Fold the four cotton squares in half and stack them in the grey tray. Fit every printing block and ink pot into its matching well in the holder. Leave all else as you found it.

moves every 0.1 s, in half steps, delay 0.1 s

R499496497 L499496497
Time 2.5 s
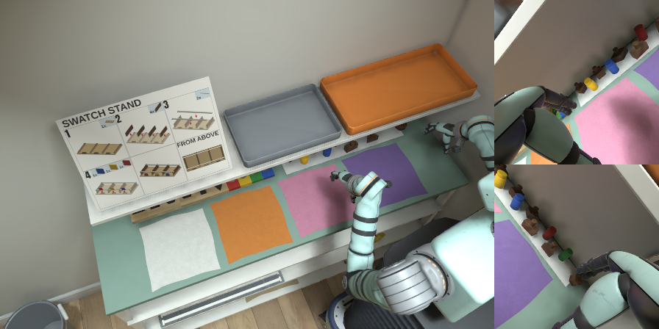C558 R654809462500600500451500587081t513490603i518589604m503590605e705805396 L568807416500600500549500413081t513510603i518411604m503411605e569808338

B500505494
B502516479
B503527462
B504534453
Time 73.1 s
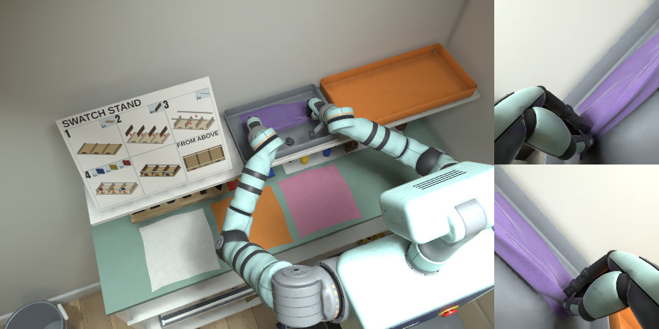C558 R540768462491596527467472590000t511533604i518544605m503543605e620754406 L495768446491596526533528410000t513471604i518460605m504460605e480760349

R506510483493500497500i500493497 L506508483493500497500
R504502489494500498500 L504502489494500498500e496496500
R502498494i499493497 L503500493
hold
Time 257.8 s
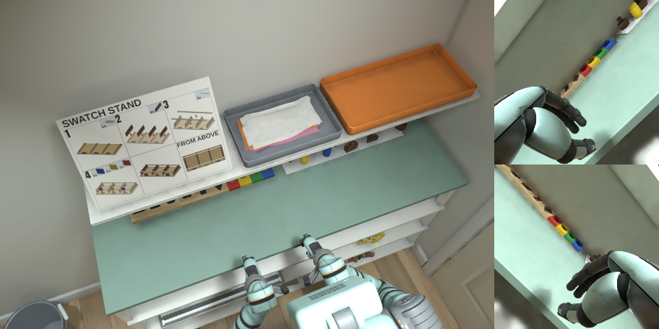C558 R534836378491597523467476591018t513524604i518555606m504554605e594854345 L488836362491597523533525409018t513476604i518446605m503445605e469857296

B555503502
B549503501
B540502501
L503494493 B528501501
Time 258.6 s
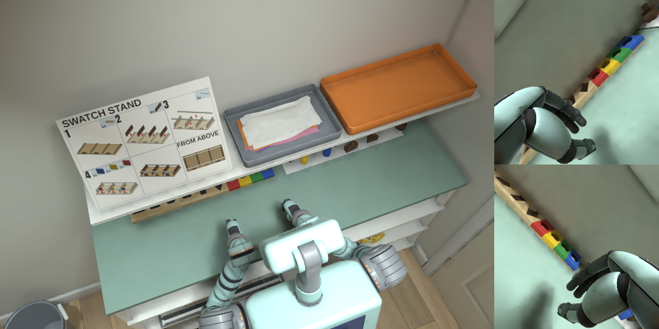C558 R521836408491597522467476591018t513524604i518555606m504554605e581855374 L475836391491597523533524409018t513476604i518446605m503445605e457857325

hold
R503500514t500499500 L499500504
R508498523t500494500i500506500m500506500
R516498541498500499500t500488500i500512500m500512500
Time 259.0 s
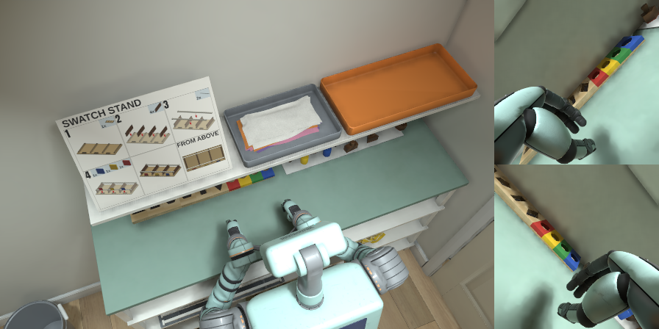C558 R522836409491597522467476591018t513524604i518555606m504554605e582854375 L475836391491597523533524409018t513476604i518446605m503445605e457857325

R524498561496500499500
R526496570e553466546
R528498571498502499500e554464544
R528498571498502499500
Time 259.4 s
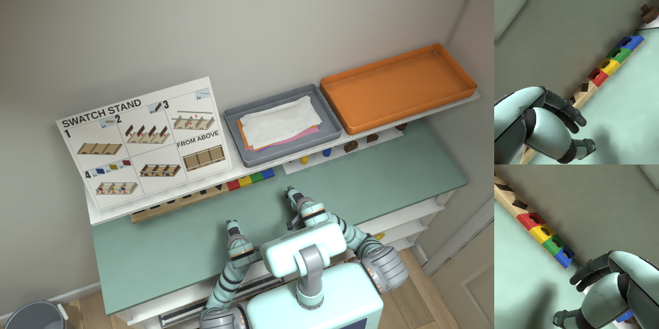C558 R526836421492598520466478592040t513514604i518566606m504566605e591849383 L475836391491597523533524409018t513476604i518446605m503445605e457857325

R527498568498500499500t500499500
R525496568498500499500
R525498568498500499500
R526500570498500499500
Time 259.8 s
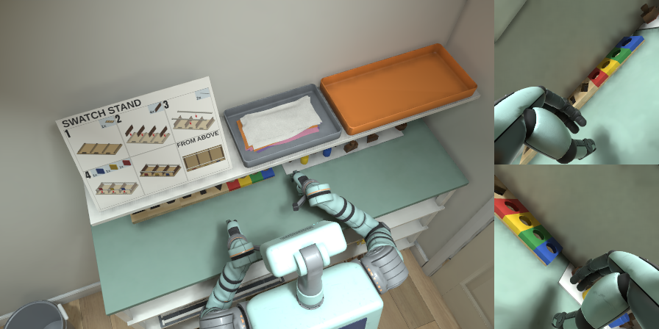C558 R532836437494598518467481592042t513512604i518567606m504566605e599842390 L475836391491597523533524409018t513476604i518446605m503445605e457857325

R525500570498500499500
R523502569496500499500
R523506569496500499500
R520508570496500499500
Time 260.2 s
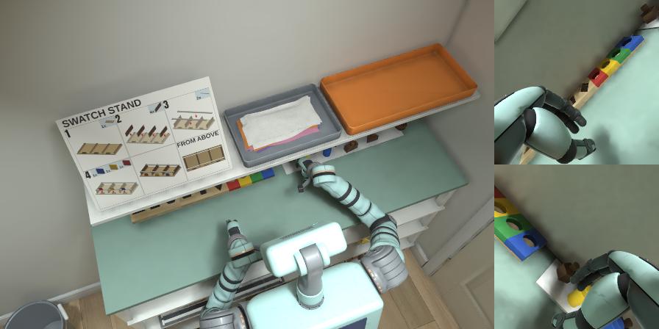C558 R538837453494599515466484593042t512512604i518567606m504566605e603837395 L475836391491597523533524409018t513476604i518446605m503445605e457857325

R518508569
R514510570498500499500
R511512566499500497500
R505510549
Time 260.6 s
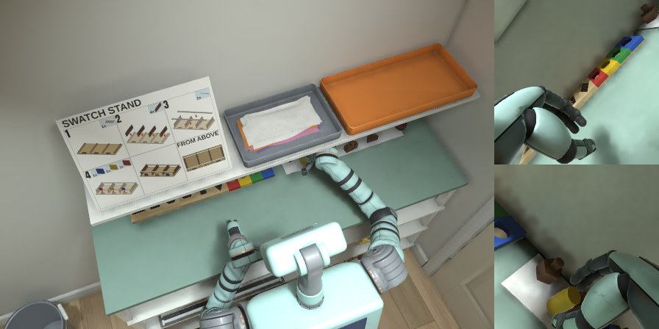C558 R542840469495599511466488593042t512512604i518567606m504566605e603832399 L475836391491597523533524409018t513476604i518446605m503445605e457857325

R498506527
R496502509
hold
hold
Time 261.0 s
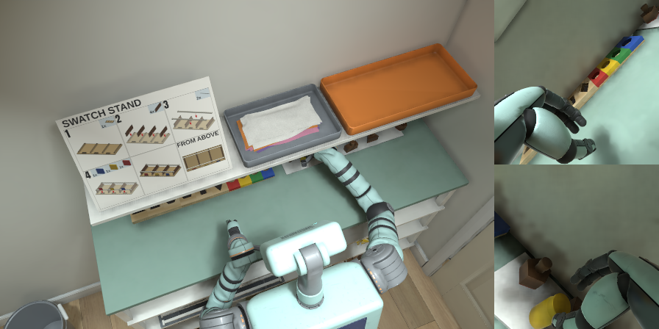C558 R542842477496599511466488593042t512512604i518567606m504566605e600829402 L475836391491597523533524409018t513476604i518446605m503445605e457857325

hold
hold
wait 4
R499500497
R500506496
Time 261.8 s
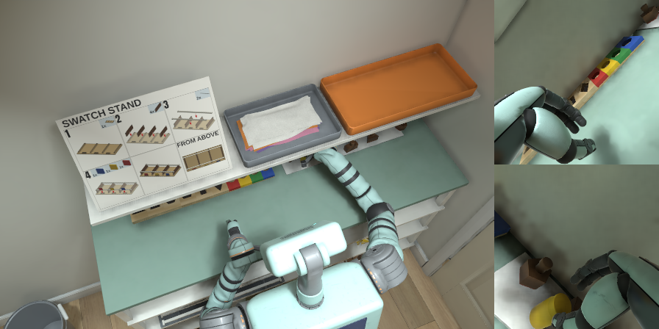C558 R542842477496599512466488593042t512512604i518567606m504566605e600829402 L475836391491597523533524409018t513476604i518446605m503445605e457857325

R500514494
R500522494
R502524494
R501524496
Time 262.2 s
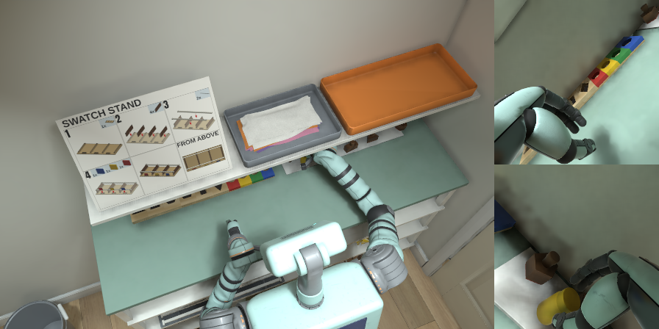C558 R542847477496599512466488593042t512512604i518567606m504566605e601831400 L475836391491597523533524409018t513476604i518446605m503445605e457857325

R499518497
R499508497
hold
hold
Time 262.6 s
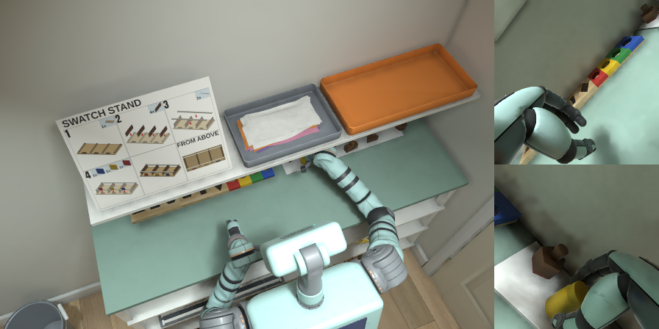C558 R543851476496599511466488593042t512512604i518567606m504566605e601833399 L475836391491597523533524409018t513476604i518446605m503445605e457857325

R499496497
hold
Rt500503500i500497500m500497500
Rt500505500i500495500m500495500
Rt500505500i500494500m500495500
Rt500505500i500494500m500495500
Rt500504500i500493500m500495500
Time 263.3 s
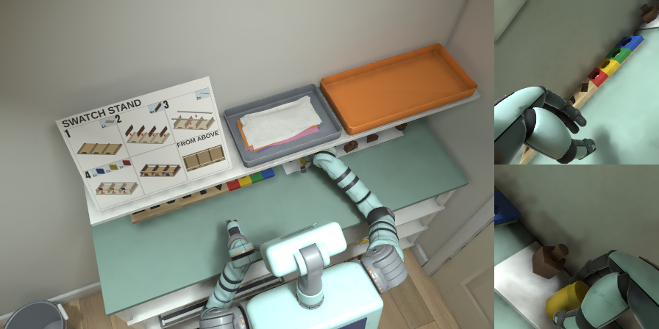C558 R542851476496599511466488593034t513516604i518562606m504562605e601833399 L475836391491597523533524409018t513476604i518446605m503445605e457857325

Rt500504500i500493500m500495500
Rt500499500i500495500m500495500
Rt500506499i500496499m500499500
Rt501513497i500493497m500498498
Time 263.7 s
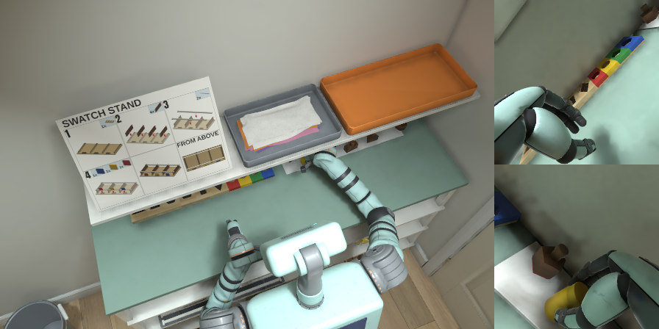C558 R542851476496599512466488593028t513517605i518557606m504558606e601833399 L475836391491597523533524409018t513476604i518446605m503445605e457857325

Rt502519495i499491496m500497498
Rm500496498
Ri499489497m500494499
hold
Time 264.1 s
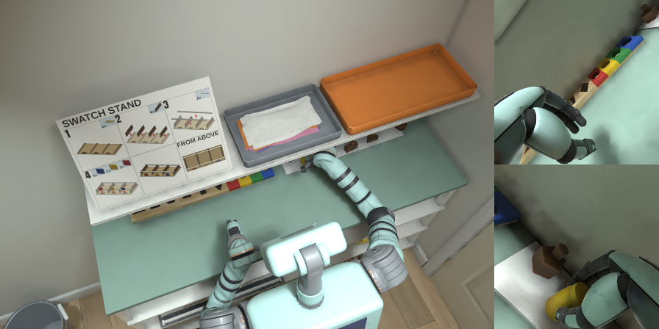C558 R542851476496599511466488593025t513519604i518557605m504558605e601833399 L475836391491597523533524409018t513476604i518446605m503445605e457857325

Rt501516496
hold
hold
R499494497
R499488497499500497500
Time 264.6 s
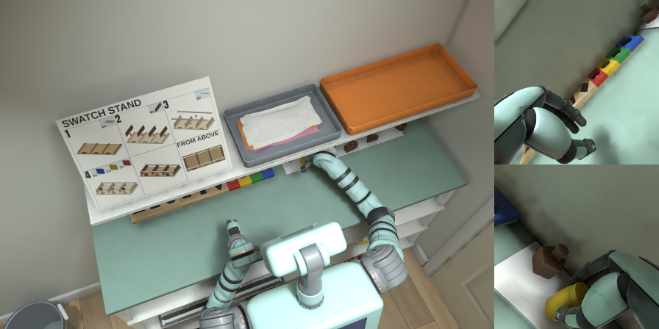C558 R542851476496599511466488593025t513519604i518556605m503558605e601833399 L475836391491597523533524409018t513476604i518446605m503445605e457857325

R497482492500500496500
R493476484500500496500
R488476476
R483480468499500497500
